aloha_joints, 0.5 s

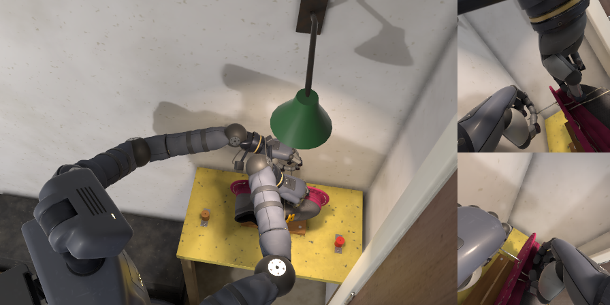R joints 85 -1 -94 66 50 -92 110, 636 42 218, 6 8 -99, 77 -63 0, 6, tips 17 32 107, 18 62 108, 7 44 74, -10 41 66, -21 39 60. L joints 45 31 -39 81 72 -35 -22, 696 112 221, 38 -39 -84, -65 53 -55, 0, tips 18 -40 106, 19 -51 108, 6 -44 69, -10 -41 61, -22 -40 55. Torso joints 767. Base. Camera 119 -448 1487, 28 47 -83, 87 -50 1
[0.780, 0.536, -0.678, 1.411, 1.256, -0.618, -0.383, 0.00, 0.018, -0.040, 0.106, 0.019, -0.051, 0.108, 0.006, -0.044, 0.069, -0.010, -0.041, 0.061, -0.022, -0.040, 0.055, 1.489, -0.023, -1.635, 1.157, 0.878, -1.598, 1.927, 0.06, 0.017, 0.032, 0.107, 0.018, 0.062, 0.108, 0.007, 0.044, 0.074, -0.010, 0.041, 0.066, -0.021, 0.039, 0.060, 0.767, 0.000, 0.000, 0.000]

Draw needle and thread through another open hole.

[0.752, 0.534, -0.686, 1.487, 1.156, -0.617, -0.275, 0.00, 0.019, -0.042, 0.105, 0.020, -0.048, 0.106, 0.006, -0.044, 0.069, -0.010, -0.041, 0.061, -0.021, -0.040, 0.055, 1.489, -0.023, -1.635, 1.158, 0.878, -1.599, 1.927, 0.06, 0.018, 0.032, 0.106, 0.018, 0.062, 0.108, 0.006, 0.044, 0.074, -0.010, 0.041, 0.065, -0.021, 0.039, 0.060, 0.767, 0.000, 0.000, 0.000]
